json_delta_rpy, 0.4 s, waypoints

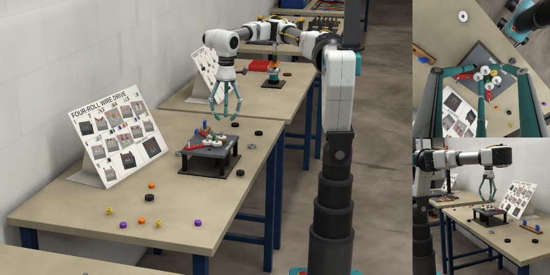R 409 -228 182, 1 3 -100, -3 100 3, 44, tips 0 -28 200, 25 14 199, -25 14 200. Base. Camera 264 1995 927, 9 -93 -35, -100 -10 -1

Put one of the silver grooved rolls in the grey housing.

{"arm": {"position": {"x": -58.1, "y": -81.9, "z": -40.6}, "rotation": {"roll": -1.1, "pitch": 0.4, "yaw": 18.1}, "thumb": {"thumb_x": 0.0, "thumb_y": -0.2, "thumb_z": 0.0}, "index": {"index_x": 0.8, "index_y": 0.2, "index_z": 0.6}, "middle": {"middle_x": -0.6, "middle_y": 0.5, "middle_z": 0.0}}, "base": {"forward": -0.1, "left": 0.1, "turn_left": 0.0}}
